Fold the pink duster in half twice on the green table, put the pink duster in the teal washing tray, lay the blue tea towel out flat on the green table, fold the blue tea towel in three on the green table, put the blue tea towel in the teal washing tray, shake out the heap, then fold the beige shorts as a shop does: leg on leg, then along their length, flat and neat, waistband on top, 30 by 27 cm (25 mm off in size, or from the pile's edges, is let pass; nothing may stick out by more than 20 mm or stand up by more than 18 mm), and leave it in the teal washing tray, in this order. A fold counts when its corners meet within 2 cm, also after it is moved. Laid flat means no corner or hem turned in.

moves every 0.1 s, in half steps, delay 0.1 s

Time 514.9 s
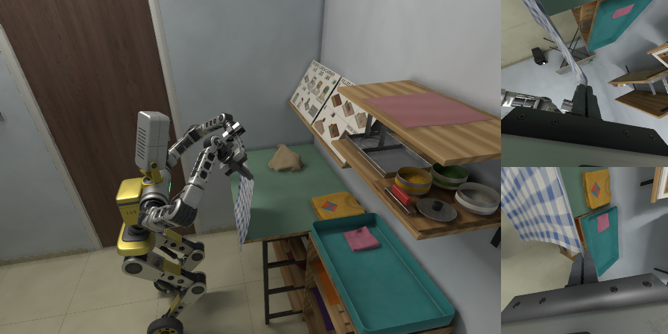C532 R495672494564577501577437513002e434666437 L483672563539536415581443513001e409688644

R533534505500500504500 L532534508
R535534505500500504500e512506508 L533534505
R533534505500500504500 L535536505
R531534506500500504500 L534534507
R533536505498500505500 L534534507
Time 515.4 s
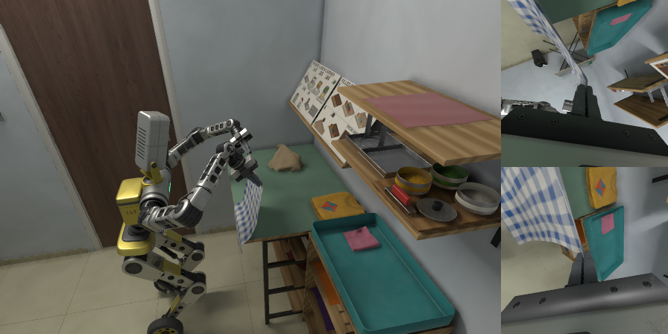C532 R504682496560580500579440513002e438669439 L492682565539536415581443513001e412692642

R533534505 L533534505
R533534505501500502500 L533534505499498498500
R533534505 L533534505500498496500
R533534505 L531536506502500495500
R533534505 L531534506502500495500e513514490
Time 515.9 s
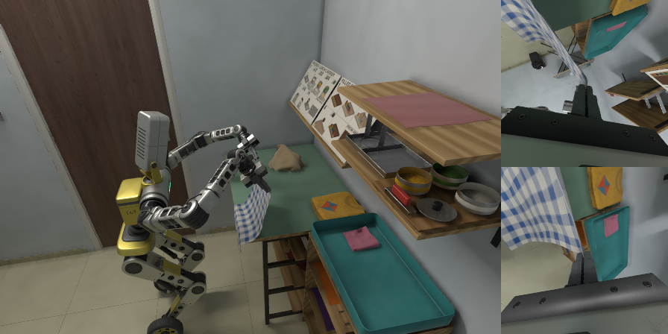C532 R513692497558582500581443513002e442673442 L501691566540535416580441514001e417697639

R532534504 L533534505500500496500e514514487
R532536504 L533536505500500496500e516514487
R533536505e516520513 L533536505500500496500
R531534506 L531534506502500495500
R533536505 L533536505502500495500
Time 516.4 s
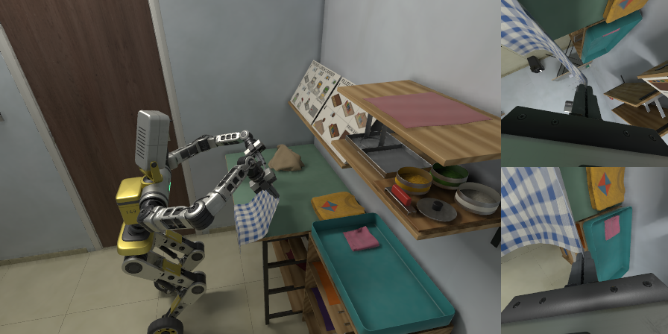C532 R522701499558582500581443513002e447677445 L510701568542534416577438513001e421702636

R533534505 L533534505500500496500
R533534505 L531536506500500496500
R533534505 L532536508500500496500
R530536504 L533534505502500495500
R530536504 L533534505501500493500
